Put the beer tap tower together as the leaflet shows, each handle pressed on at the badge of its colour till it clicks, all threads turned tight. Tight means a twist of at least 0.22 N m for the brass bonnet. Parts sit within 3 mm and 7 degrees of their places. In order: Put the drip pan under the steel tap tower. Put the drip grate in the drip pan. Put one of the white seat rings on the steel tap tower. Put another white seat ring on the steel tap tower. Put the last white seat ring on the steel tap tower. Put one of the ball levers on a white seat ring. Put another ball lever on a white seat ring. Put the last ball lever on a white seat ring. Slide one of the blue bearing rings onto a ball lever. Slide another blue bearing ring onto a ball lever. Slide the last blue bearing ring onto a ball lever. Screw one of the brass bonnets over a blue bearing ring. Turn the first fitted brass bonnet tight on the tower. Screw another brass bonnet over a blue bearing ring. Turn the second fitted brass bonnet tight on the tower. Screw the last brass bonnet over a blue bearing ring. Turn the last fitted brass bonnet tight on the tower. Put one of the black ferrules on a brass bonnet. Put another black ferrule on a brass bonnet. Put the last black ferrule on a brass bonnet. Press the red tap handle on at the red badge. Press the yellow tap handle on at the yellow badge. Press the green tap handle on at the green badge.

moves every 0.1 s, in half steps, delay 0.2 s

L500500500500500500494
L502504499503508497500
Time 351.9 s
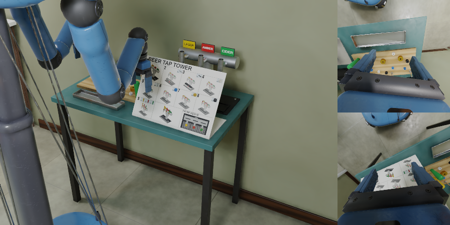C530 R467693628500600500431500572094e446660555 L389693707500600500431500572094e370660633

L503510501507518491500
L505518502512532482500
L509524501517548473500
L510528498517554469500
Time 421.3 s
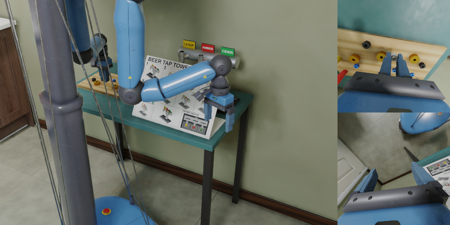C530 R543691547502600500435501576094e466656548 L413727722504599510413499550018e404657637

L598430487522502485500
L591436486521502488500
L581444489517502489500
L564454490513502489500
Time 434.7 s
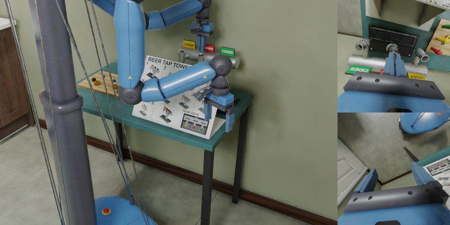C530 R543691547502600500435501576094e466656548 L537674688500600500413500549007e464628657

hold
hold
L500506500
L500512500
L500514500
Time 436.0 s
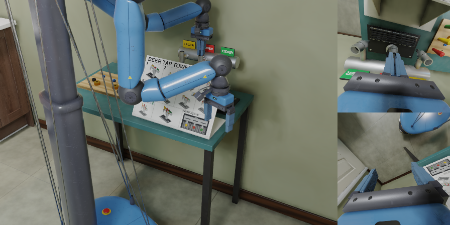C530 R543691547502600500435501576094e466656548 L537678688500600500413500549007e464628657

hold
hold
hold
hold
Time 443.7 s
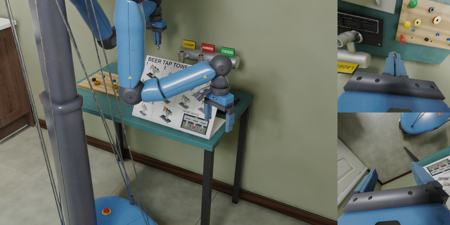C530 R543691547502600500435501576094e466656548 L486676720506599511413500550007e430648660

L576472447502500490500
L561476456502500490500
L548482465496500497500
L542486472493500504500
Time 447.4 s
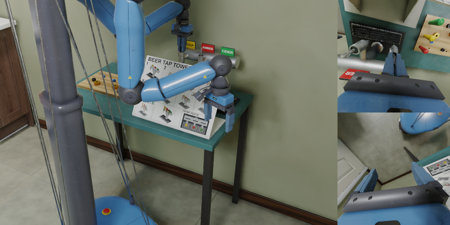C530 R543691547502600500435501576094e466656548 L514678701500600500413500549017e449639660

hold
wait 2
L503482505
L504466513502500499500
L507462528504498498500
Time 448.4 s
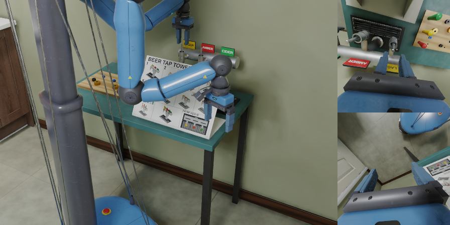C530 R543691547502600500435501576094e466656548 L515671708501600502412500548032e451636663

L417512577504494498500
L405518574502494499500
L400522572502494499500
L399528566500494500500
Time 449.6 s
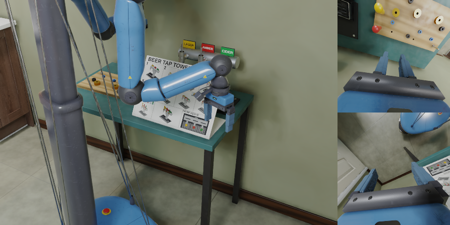C530 R543691547502600500435501576094e466656548 L454687749502600502407501538032e424642675

L391532545498506501500
L389532546498506501500
L389530546501508502500
L392530543501508502500
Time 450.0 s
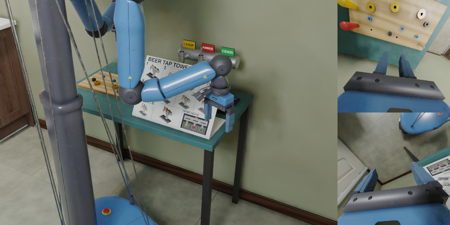C530 R543691547502600500435501576094e466656548 L430694760501600500409501541032e414641680

L400528541500508500500
L417522535498508501500
L435516526499506503500
L455510518501504502500
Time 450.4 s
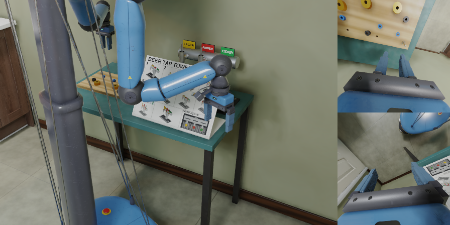C530 R543691547502600500435501576094e466656548 L409700768501600500411501546032e405636688

L472506512
L486502507
hold
L498500501
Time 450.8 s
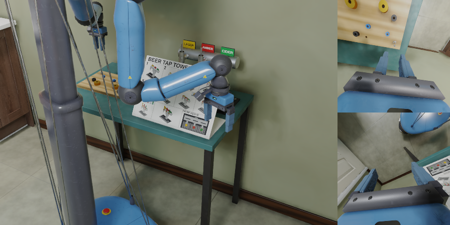C530 R543691547502600500435501576094e466656548 L398703773500600500413500549032e401631694

L500500500500502500500
hold
L500500500500500500500
hold
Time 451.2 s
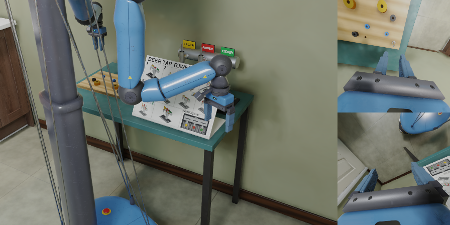C530 R543691547502600500435501576094e466656548 L397703773500600500413500549032e401631694

hold
R500508500e500508500 L500508500e500508500
R500524500e500524500 L500524500e500524500
R500540500e498538501 L500540500e500538500
R500550500e497542499 L500548500e501542502
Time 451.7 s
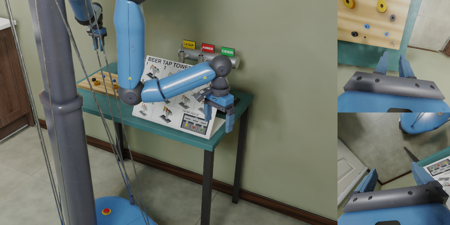C530 R543691547502600500435501576094e466657548 L397704773500600500413500549032e401631694

R500550500e496542500 L500548500e501540502
R500544500e498540501 L500542500e501540502
R500540500e500540500 L500540500e500540500
R500538500e500540500 L500538500e500540500
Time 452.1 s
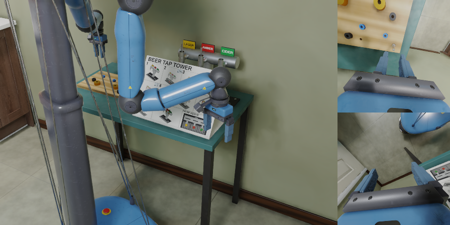C530 R543703547502600500435501576094e465666548 L397716773500600500413500549032e401640695

R499530498e502540499 L500532500e501542497
R500516500e504532500 L500516500e500534496
R500504500
hold
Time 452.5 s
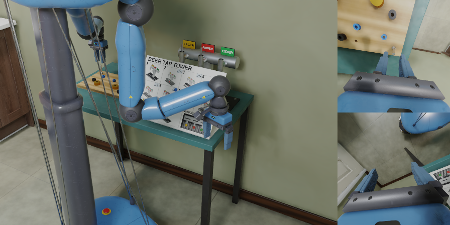C530 R543710547502600500435501576094e465674548 L397723773500600500413500549032e401648695

hold
hold
hold
L500502500
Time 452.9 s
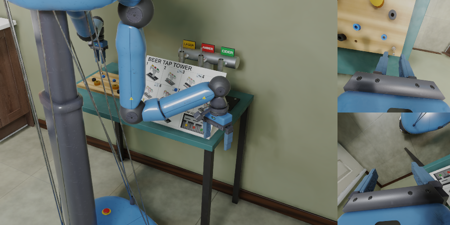C530 R543710547502600500435501576094e466676548 L397723773500600500413500549032e401650694

hold
hold
hold
L499512498
L499528498
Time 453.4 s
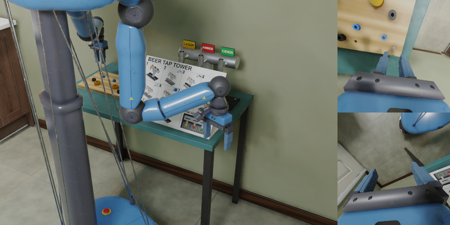C530 R543711547502600500435501576094e466676548 L397724773500600500413500549032e401650694

L499538498
L500542500
L502542499
L502532499500500500468
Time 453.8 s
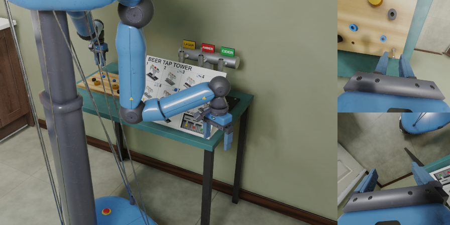C530 R543711547502600500435501576094e466676548 L397729773500600500413500549032e400649696

L499518498
hold
hold
hold
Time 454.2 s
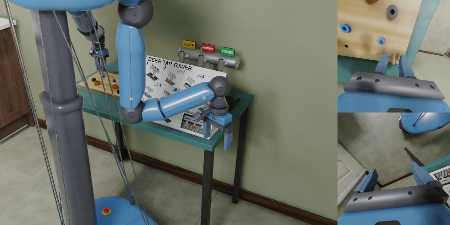C530 R543711547502600500435501576094e466676548 L398736772500600499413500549032e400645699

hold
hold
hold
L501484502
L500466500
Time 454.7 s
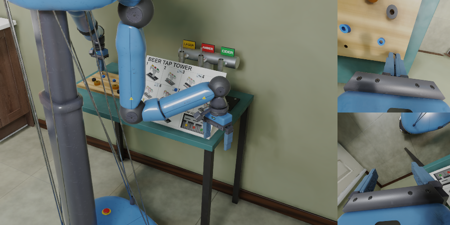C530 R543711547502600500435501576094e466676548 L397736772500600500413500549007e400645699

L504460498502500499500
L509462496
L524456490504500498500
L542446486509500496500
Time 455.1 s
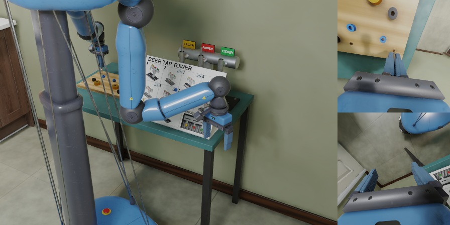C530 R543711547502600500435501576094e466676548 L398729772500600500413500549007e401649695

L562436476513500494500
L577426471514500493500
L584422467513500491500
L590424466515500490500
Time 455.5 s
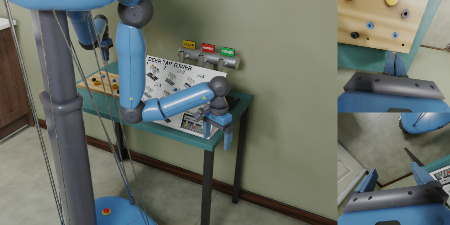C530 R543710547502600500435501576094e466676548 L406719769503600507413499549007e404658685

L594428465515500490500
L596432464515500490500
L598436463515502490500
L601438461515502490500
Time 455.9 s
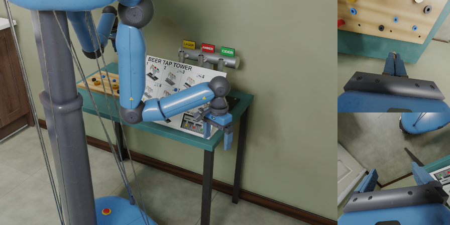C530 R543711547502600500435501576094e466676548 L428700761510598520413499549007e409665675

L602442458515500490500
L600444459517500489500
L600444459517500489500
L603446460515500490500
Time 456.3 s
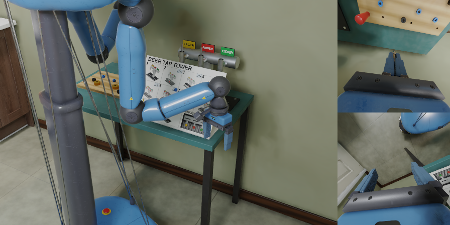C530 R543711547502600500435501576094e466676548 L450687752517593531413499549007e415668667

L604448457513500491500
L602448458515502490500
L602448458513502491500
L603450456512500492500
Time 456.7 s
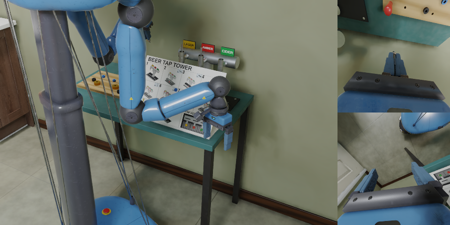C530 R543711547502600500435501576094e466676548 L472675743523588542413499549007e422668663

L602450454512500492500
L601454452508502494500
L600462446
L598472440496500502500
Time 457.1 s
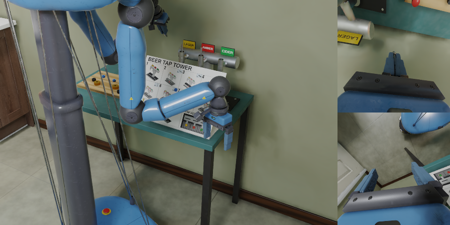C530 R543711547502600500435501576094e466676548 L492665734528582549413500549007e432666660

L596484432489500505500
L592494425483500511500
L590502420478500513500
L587506414475500512500
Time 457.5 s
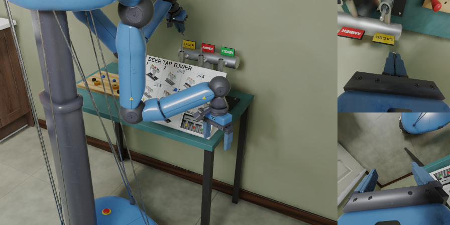C530 R543711547502600500435501576094e466676548 L514659721527584547413500550007e446660659

L586510413471500514500
L584512412470500517500
L582512413472500516500
L579512416473500513500
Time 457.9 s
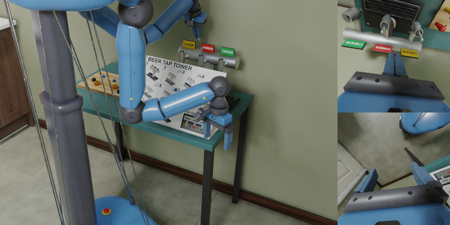C530 R543711547502600500435501576094e466676548 L536661701515595528413499549007e462649657

L567512429474500511500
L554510442478500509500
L542510455484500508500
L534508465487500506500
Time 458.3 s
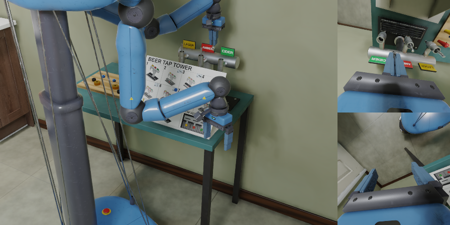C530 R543711547502600500435501576094e466676548 L552664683504599509413499549007e476634655

L525508474490500503500
L516506483494500501500
L507506492
L503502496
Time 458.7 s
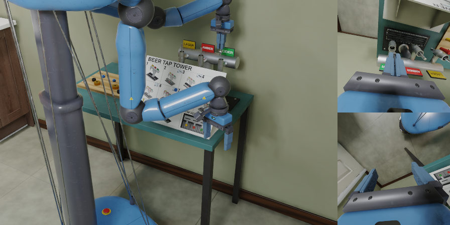C530 R543711547502600500435501576094e466676548 L559666676500600501413500549007e483623654

hold
hold
hold
L498510501
L498520501
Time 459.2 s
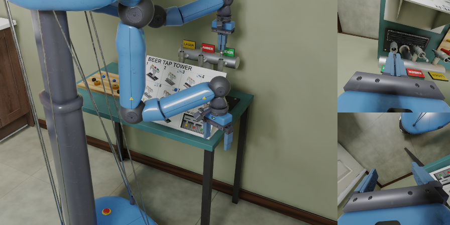C530 R543711547502600500435501576094e466676548 L560667675500600500413500549007e484621654

L500524500
L500522500
L500524500
L500522500
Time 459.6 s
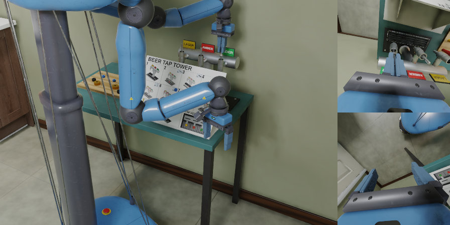C530 R543711547502600500435501576094e466676548 L560670675500600500413500549007e483622654

L500512500
hold
hold
L499506498
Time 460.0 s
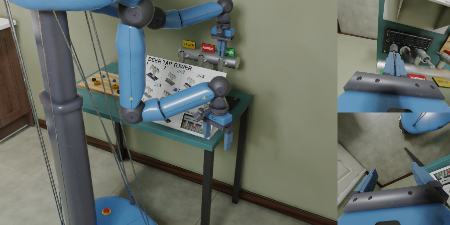C530 R543711547502600500435501576094e466676548 L560675675500600500413500549007e483623653

L499512498
L500516500
L500514500
hold
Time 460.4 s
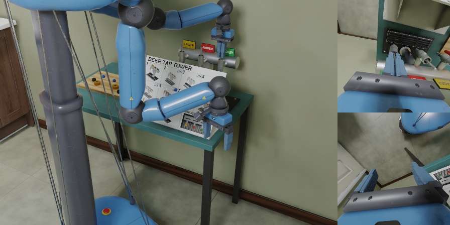C530 R543711547502600500435501576094e466676548 L560677675500600500413500549007e483623653

L498502501
hold
hold
L500498500500500500525
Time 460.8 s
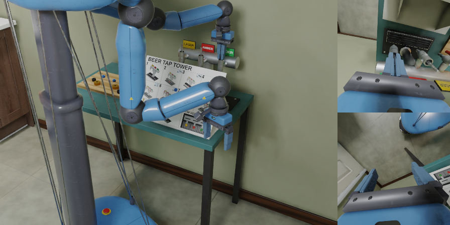C530 R543711547502600500435501576094e466676548 L560678675500600500413500549007e483624653

hold
hold
hold
hold
hold
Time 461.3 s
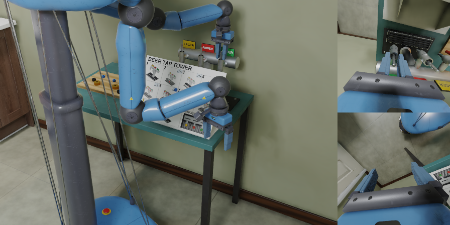C530 R543711547502600500435501576094e466676548 L560678675500600500413500549022e483623653

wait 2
L498484501
L498466501502500499496
L495450503504500498500
L491444504507502496500
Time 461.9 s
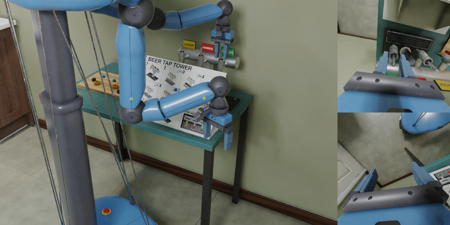C530 R543711547502600500435501576094e466676548 L560678675500600500413500549032e483624653

L482450513511502495500
L469460522515500490500
L448470539520498486500
L428478553525498483500
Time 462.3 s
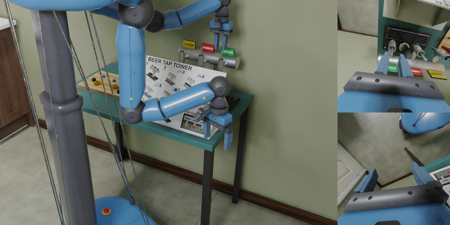C530 R543711547502600500435501576094e466676548 L558666677503600505413500550028e481627653

L414486565528498484500
L406492571529496486500
L400500574528496488500
L401506571524496490500
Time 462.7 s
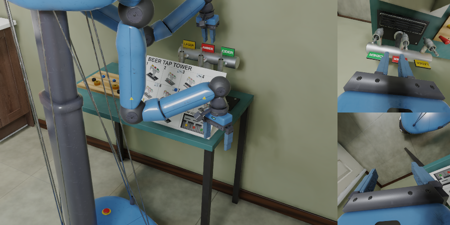C530 R543711547502600500435501576094e466676548 L543660688515596523413502549028e469645652

L400514568520494495500
L397522562514492497500
L397530558508492498500
L397538553504492500500
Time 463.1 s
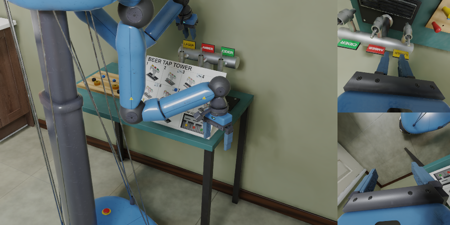C530 R543711547502600500435501576094e466676548 L522661703522589540411501546028e452659653

L398548546499490503500
L401556540493488504500
L406566535487488506500
L410576531486488507500
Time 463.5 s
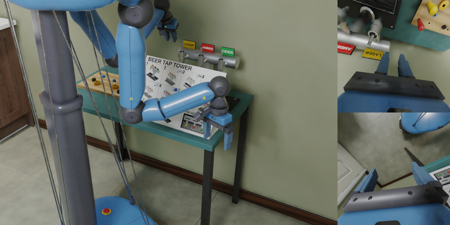C530 R543711547502600500435501576094e466676548 L502668713520587544409500542028e436668653

L418586527481488507500
L425592524479488506500
L431596519475488508500
L436600516473488509500
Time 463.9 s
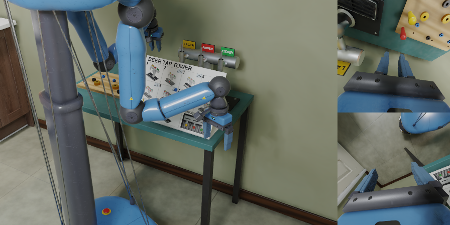C530 R543711547502600500435501576094e466676548 L479686721512593535405500532028e424672652

L442600513475488508500
L447596511476488505500
L457582508479492506500
L466566508484494504500
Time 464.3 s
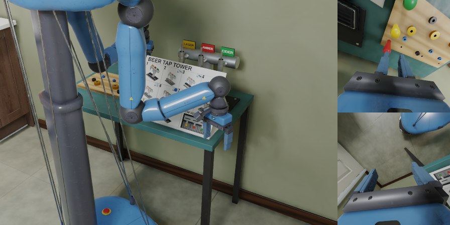C530 R543711547502600500435501576094e466676548 L465708725504598517403500524028e418673652

L474554506487494502500
L479544504490496503500
L487532502495498503500
L492522502496498502500
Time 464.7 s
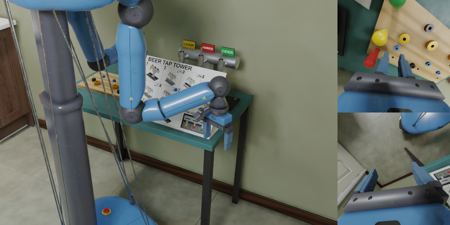C530 R543711547502600500435501576094e466676548 L458723727501600504402500518028e417672656

L496512502
L498506501
L500502500
hold
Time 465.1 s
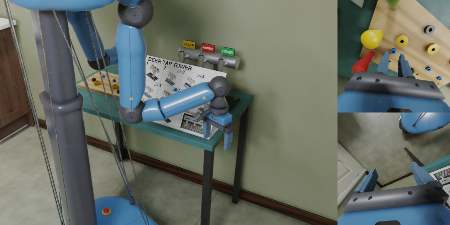C530 R543711547502600500435501576094e466676548 L455730727499600500401499516028e417671657

hold
L500510500
L500522500
L500530500499500498500
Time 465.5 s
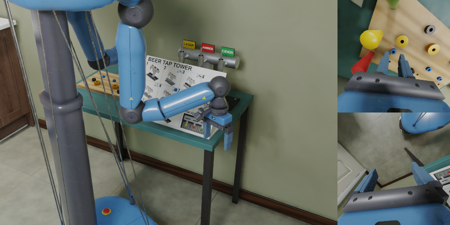C530 R543711547502600500435501576094e466676548 L455730727499600500401499517028e417671657

L500534500
L500534500
L500526500500500500472
L500514500
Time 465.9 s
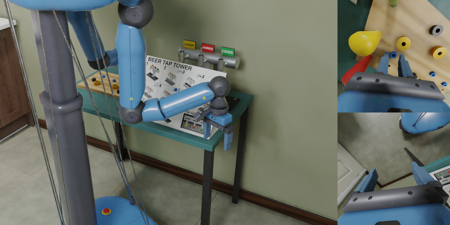C530 R543711547502600500435501576094e466676548 L455736727500600499401500516028e417671657

hold
hold
hold
hold
